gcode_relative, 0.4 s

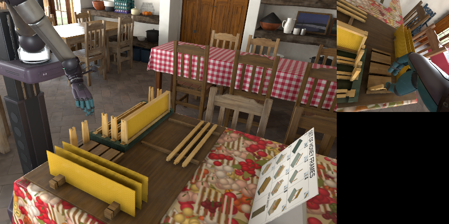R 405 -22 962, 0 -1 -100, 92 -40 0, 24, tips 15 27 125, 24 67 126, 7 67 126, -10 40 66, -21 39 60. Base. Camera 1234 -802 1526, -41 79 -45, 88 48 5

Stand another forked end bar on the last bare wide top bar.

G91 G1 X-7.8 Y-8.1 Z-8.2 A-0.1 B0.0 C15.2 S24.3
